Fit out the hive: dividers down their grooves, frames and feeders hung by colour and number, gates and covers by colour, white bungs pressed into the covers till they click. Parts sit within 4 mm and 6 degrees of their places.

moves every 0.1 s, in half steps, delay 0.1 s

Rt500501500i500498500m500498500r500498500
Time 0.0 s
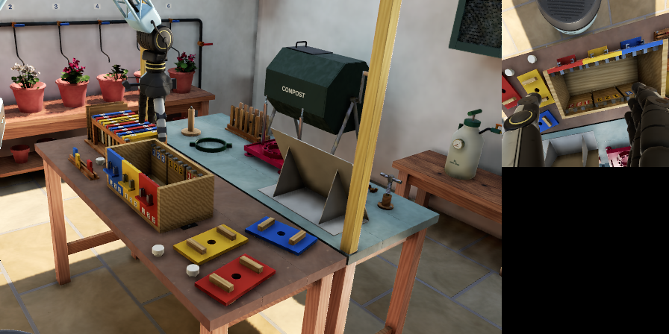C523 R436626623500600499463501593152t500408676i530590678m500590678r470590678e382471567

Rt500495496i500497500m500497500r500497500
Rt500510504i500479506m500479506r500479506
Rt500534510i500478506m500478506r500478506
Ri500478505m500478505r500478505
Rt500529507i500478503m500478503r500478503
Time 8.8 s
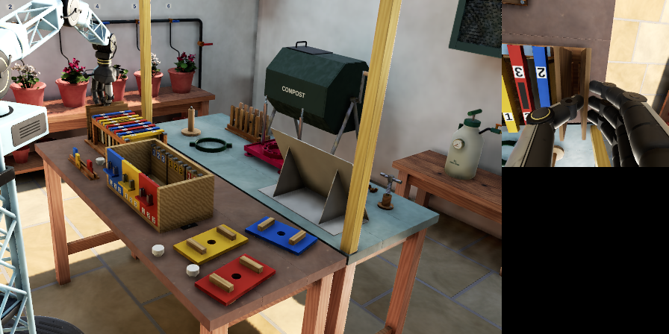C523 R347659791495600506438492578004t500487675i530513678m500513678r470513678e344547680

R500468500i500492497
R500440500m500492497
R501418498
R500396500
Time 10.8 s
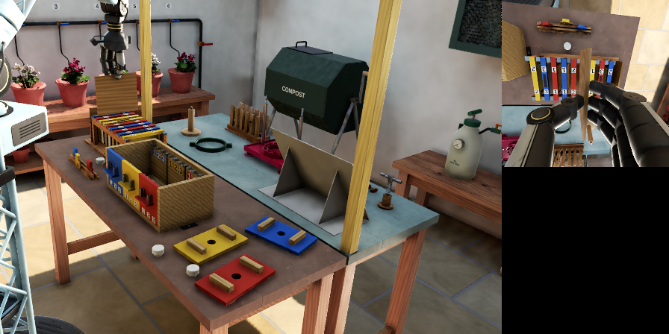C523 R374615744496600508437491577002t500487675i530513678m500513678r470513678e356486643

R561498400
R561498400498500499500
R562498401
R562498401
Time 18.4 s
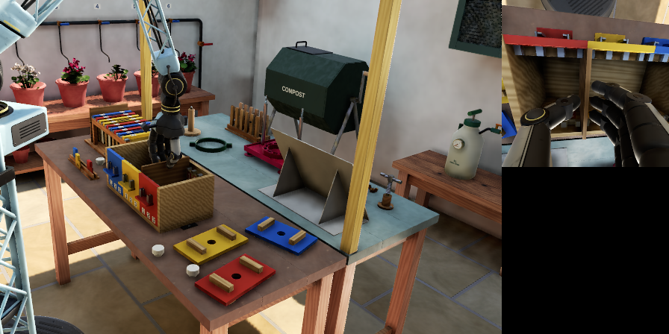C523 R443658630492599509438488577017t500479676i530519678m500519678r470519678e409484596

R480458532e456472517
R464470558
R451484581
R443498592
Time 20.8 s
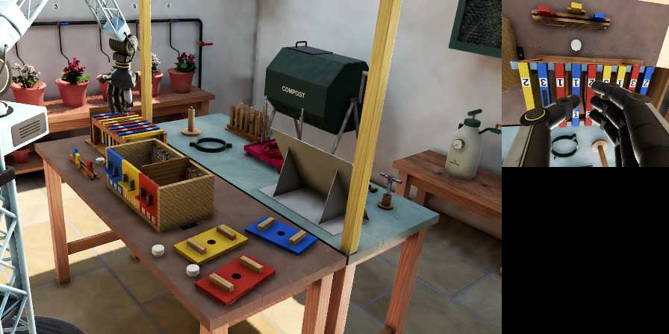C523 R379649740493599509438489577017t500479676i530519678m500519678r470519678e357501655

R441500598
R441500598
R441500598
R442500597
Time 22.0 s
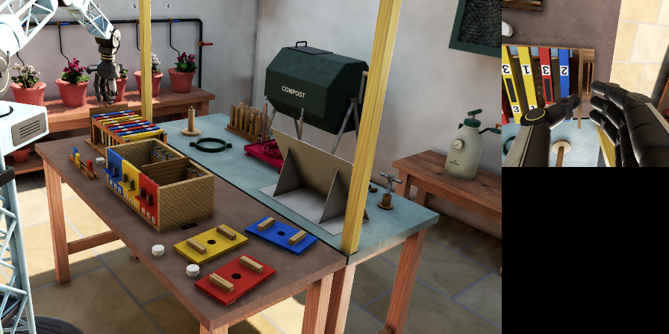C523 R353652783493599509438489577017t500479676i530519678m500519678r470519678e341532675

R505512497
R508522493
R508528493
R504524498
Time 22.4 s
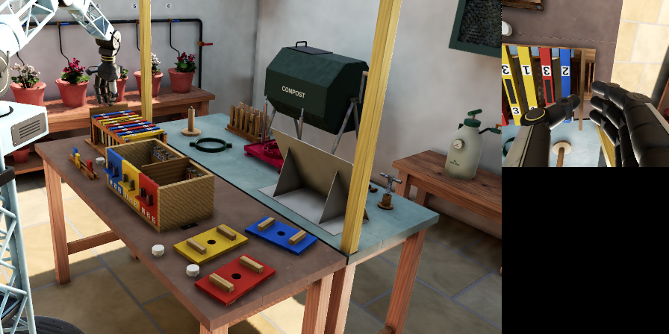C523 R354654783493599509438488577017t500479676i530519678m500519678r470519678e342532675

R501522498
R500520500
hold
R500504500
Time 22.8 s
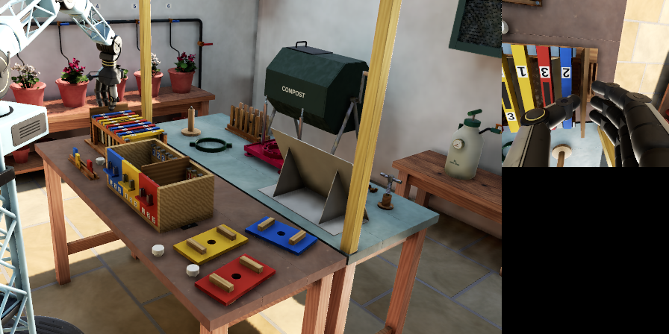C523 R354659782493599509438488577017t500479676i530519678m500519678r470519678e342535676

hold
hold
Rt500503500i500496500m500496500r500497500
Rt500504500i500495500m500495500r500495500
Rt500504500i500495500m500495500r500495500
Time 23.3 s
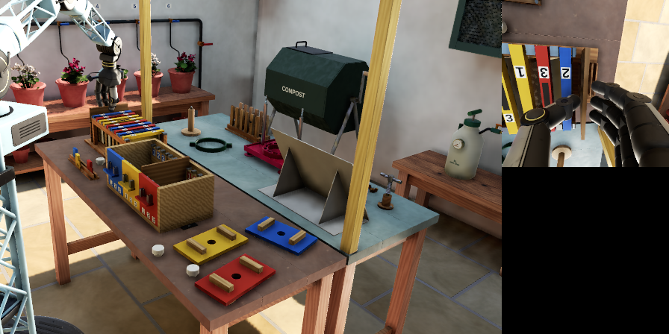C523 R354659782493599509438488577016t500479676i530519678m500519678r470519678e343535676

Rt500504500i500495500m500495500r500495500
Rt500504500i500495500m500495500r500495500
Rt500504500i500495500m500495500r500495500
Rt500499500i500494500m500498500r500495500
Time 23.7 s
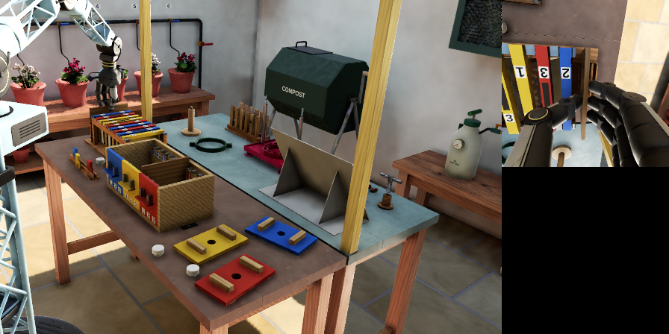C523 R354659782493599509438488577007t500483676i530513678m500513678r470513678e343535676

Rt500504498i500498499m500498499r500498499
Rt500511495i500496497m500495497r500496497
Rt500518492i500494496m500492496r500494496
R500492500i500492496r500493496
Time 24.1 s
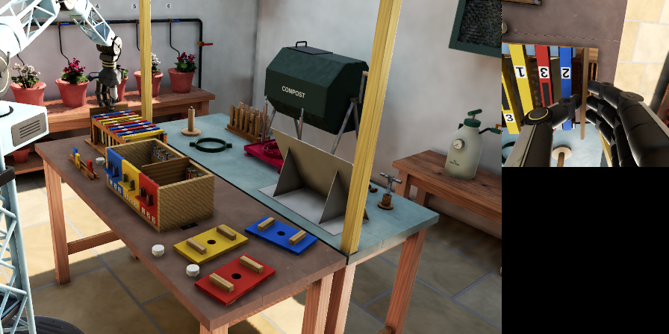C523 R354659782493599509438488577004t500484676i530510678m500511678r470511678e343535676

R500478500m500492497r500492497
R500454500
R500432500
R500408500e489452481
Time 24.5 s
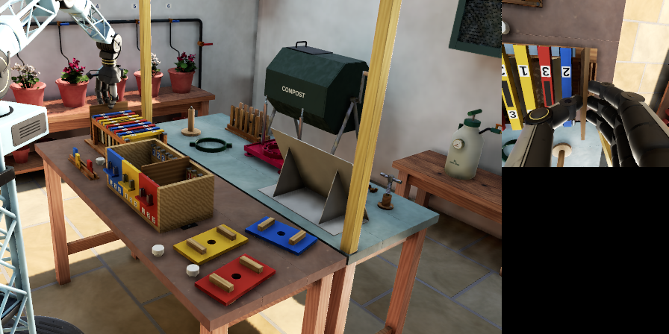C523 R354655782493599509438488577002t500485675i530511678m500511678r470511678e342532675

R500394497
R500386500
R500386500
R508400486
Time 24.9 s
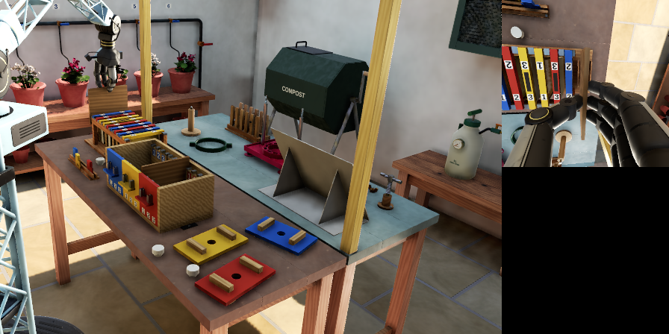C523 R354635782493599510438488577002t500485675i530511678m500511678r470511678e341521671

R522424459
R539452431
R551478413500500500500
R552494404
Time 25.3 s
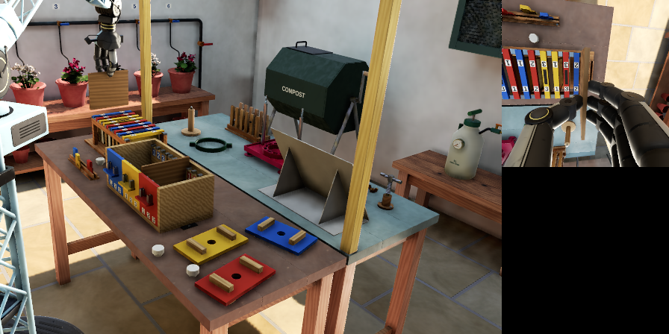C523 R357619777493599510438488577002t500485675i530511678m500511678r470511678e342507663

R553498400
R556498399500500497500e516436444
R557498398e513442444
R555498398e518446445
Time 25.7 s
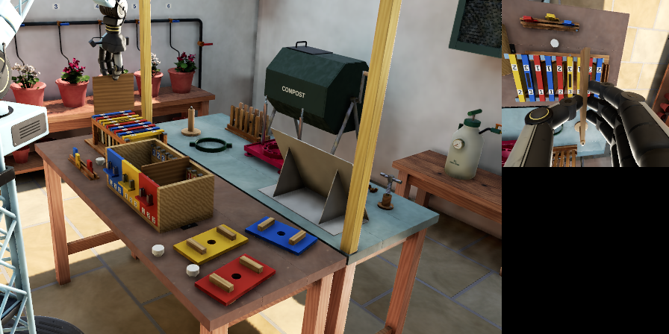C523 R369618754494599511438488577002t500485675i530511678m500511678r470511678e347492650

R555498398
R556498399498500499500
R556498399
R555498398
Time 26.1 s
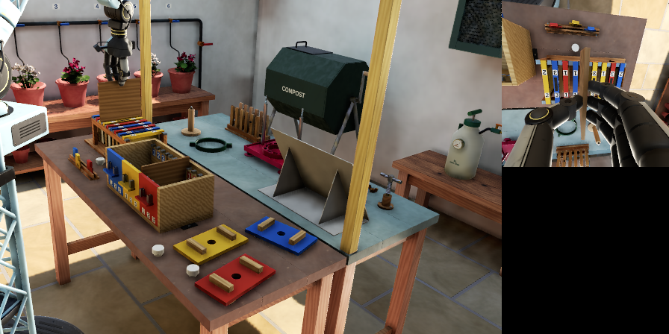C523 R380618733494599511438488577002t500485675i530511678m500511678r470511678e351481638

R556500399
R556500399500500500500
R556498399
R556498396500500497500
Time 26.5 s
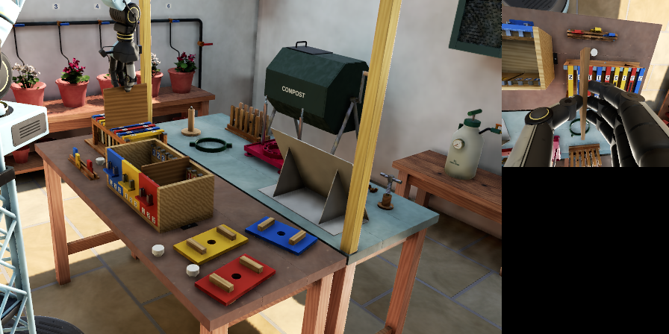C523 R391618712495599512437488577002t500485675i530511678m500511678r470511678e356473626

R556498399
R555498401e513478451
R556498399e514480453
R556500399
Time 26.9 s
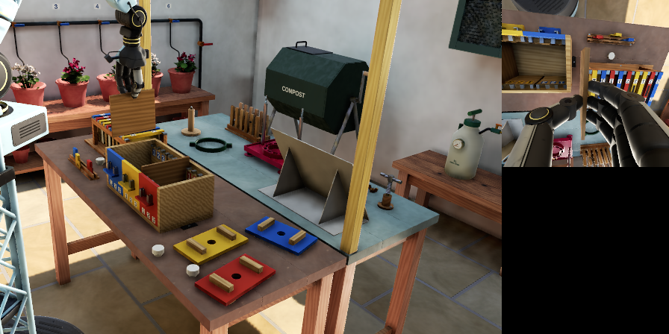C523 R403618690496599512437488577002t500485675i530511678m500511678r470511678e360468614

R556498399
R556498399501500498500
R555498401
R547504415
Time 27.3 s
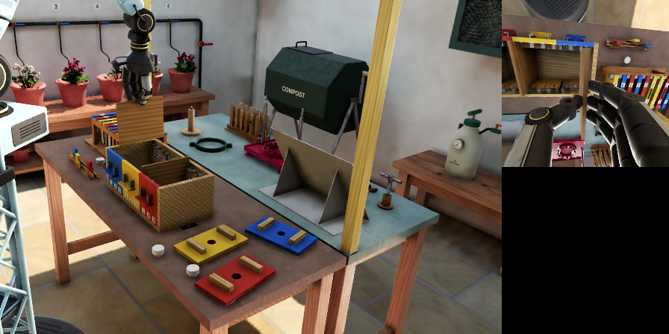C523 R414618669496599513437488577002t500485675i530511678m500511678r470511678e364464604

R535512436
R520514462
R508508483
R502502497498500499500
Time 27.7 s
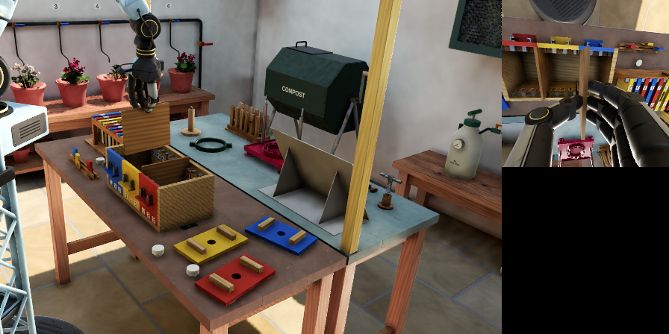C523 R421619656496599513437487577002t500485675i530510678m500511678r470511678e368463598

hold
hold
R500498500
hold
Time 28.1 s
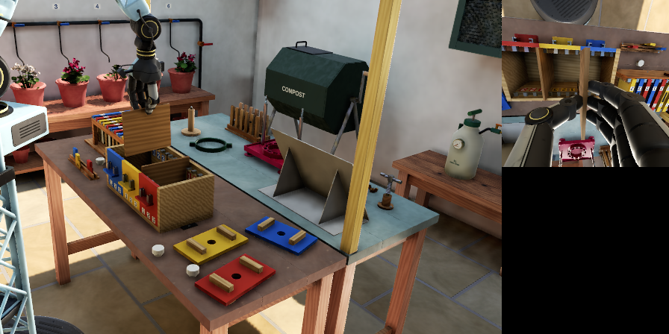C523 R422620655496599512437488577002t500485675i530511678m500511678r470511678e368463598

R500504500498500499500
R500508500
R499512502497502498500
R499510502
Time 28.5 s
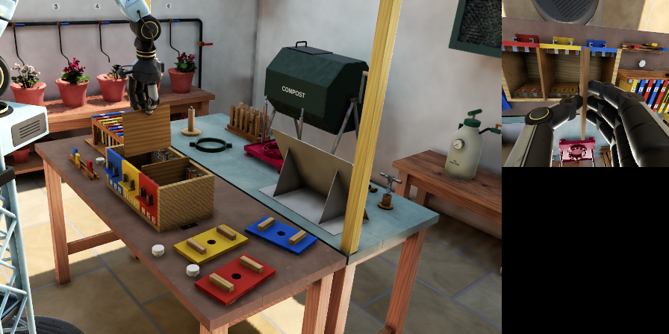C523 R422621655497599512437489577002t500485675i530511678m500511678r470511678e368463599

R496506499
R494502495
R498504496499500502500
R503506502498500503500
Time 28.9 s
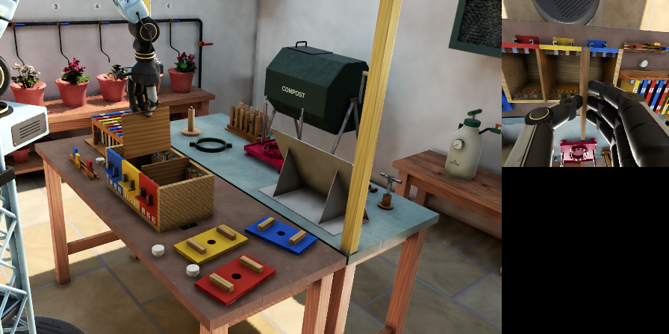C523 R421623654498599511438490578002t500485675i530511678m500511678r470511678e368464600

R508508506496500505500
R508508506496500505500
R505508504
R502510501
